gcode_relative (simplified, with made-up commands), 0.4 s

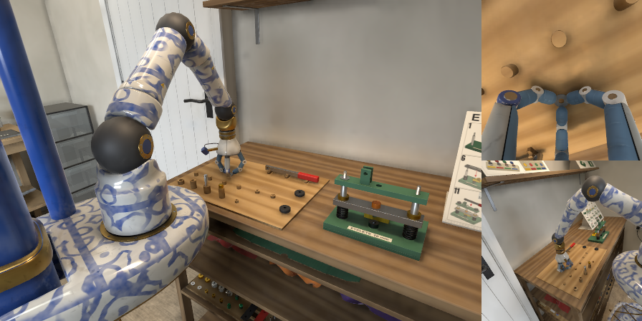R 490 233 7, 0 0 -100, 73 68 0, 19, tips 0 -18 132, 15 8 132, -15 9 132. Base. Camera -104 -559 464, 59 72 -38, 76 -65 -6

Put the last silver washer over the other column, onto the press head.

G91 G1 X-0.2 Y0.1 Z0.6 A0.0 B0.0 C0.0 S2.5
M100 (thumb) 0.0 2.1 -2.4
M100 (index) -3.6 -2.5 -3.4
M100 (middle) 4.0 -3.1 -3.1
